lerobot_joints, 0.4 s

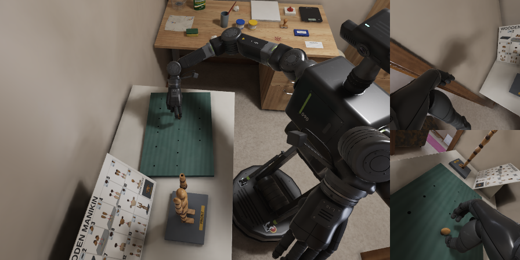R joints 51 73 -66 71 125 -64 -85, 426 -461 82, 2 4 -100, 42 91 4, 41, tips 15 19 125, 24 75 125, 7 75 126, -10 40 66, -21 39 59. L joints 124 47 -79 99 81 -115 74, 434 262 527, 0 0 -100, -87 -50 0, 96, tips 15 12 123, 21 -106 124, 4 -106 125, -13 -107 122, -28 -104 102. Torso joints 385. Base. Camera 649 271 1050, -22 -51 -83, -91 41 -1
{"right_j1.pos": 51.0, "right_j2.pos": 72.8, "right_j3.pos": -66.0, "right_j4.pos": 70.7, "right_j5.pos": 125.3, "right_j6.pos": -64.1, "right_j7.pos": -84.5, "right_grip.pos": 43, "right_thumb_x.pos": 15.0, "right_thumb_y.pos": 18.8, "right_thumb_z.pos": 124.6, "right_index_x.pos": 24.1, "right_index_y.pos": 74.9, "right_index_z.pos": 125.2, "right_middle_x.pos": 6.7, "right_middle_y.pos": 75.1, "right_middle_z.pos": 125.8, "right_ring_x.pos": -9.8, "right_ring_y.pos": 40.3, "right_ring_z.pos": 65.9, "right_little_x.pos": -21.2, "right_little_y.pos": 39.1, "right_little_z.pos": 59.2, "left_j1.pos": 124.5, "left_j2.pos": 46.6, "left_j3.pos": -79.0, "left_j4.pos": 99.0, "left_j5.pos": 81.2, "left_j6.pos": -115.3, "left_j7.pos": 73.8, "left_grip.pos": 100, "left_thumb_x.pos": 15.0, "left_thumb_y.pos": 12.0, "left_thumb_z.pos": 123.1, "left_index_x.pos": 21.1, "left_index_y.pos": -105.6, "left_index_z.pos": 124.2, "left_middle_x.pos": 4.0, "left_middle_y.pos": -106.2, "left_middle_z.pos": 125.3, "left_ring_x.pos": -12.5, "left_ring_y.pos": -106.9, "left_ring_z.pos": 121.5, "left_little_x.pos": -28.1, "left_little_y.pos": -104.4, "left_little_z.pos": 102.2, "t1.pos": 384.7, "forward.pos": 0.0, "left.pos": 0.0, "turn_left.pos": 0.0}

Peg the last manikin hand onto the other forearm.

{"right_j1.pos": 51.9, "right_j2.pos": 70.2, "right_j3.pos": -70.5, "right_j4.pos": 66.8, "right_j5.pos": 127.2, "right_j6.pos": -62.5, "right_j7.pos": -88.2, "right_grip.pos": 10, "right_thumb_x.pos": 15.0, "right_thumb_y.pos": 34.9, "right_thumb_z.pos": 124.6, "right_index_x.pos": 24.1, "right_index_y.pos": 59.0, "right_index_z.pos": 125.3, "right_middle_x.pos": 6.8, "right_middle_y.pos": 59.8, "right_middle_z.pos": 124.9, "right_ring_x.pos": -9.9, "right_ring_y.pos": 40.6, "right_ring_z.pos": 65.5, "right_little_x.pos": -20.8, "right_little_y.pos": 39.3, "right_little_z.pos": 58.8, "left_j1.pos": 124.5, "left_j2.pos": 46.6, "left_j3.pos": -79.0, "left_j4.pos": 98.9, "left_j5.pos": 81.2, "left_j6.pos": -115.4, "left_j7.pos": 73.7, "left_grip.pos": 100, "left_thumb_x.pos": 15.0, "left_thumb_y.pos": 12.0, "left_thumb_z.pos": 123.1, "left_index_x.pos": 21.1, "left_index_y.pos": -105.6, "left_index_z.pos": 124.2, "left_middle_x.pos": 4.0, "left_middle_y.pos": -106.2, "left_middle_z.pos": 125.3, "left_ring_x.pos": -12.5, "left_ring_y.pos": -106.9, "left_ring_z.pos": 121.5, "left_little_x.pos": -28.1, "left_little_y.pos": -104.4, "left_little_z.pos": 102.2, "t1.pos": 383.8, "forward.pos": 0.0, "left.pos": 0.1, "turn_left.pos": 0.0}
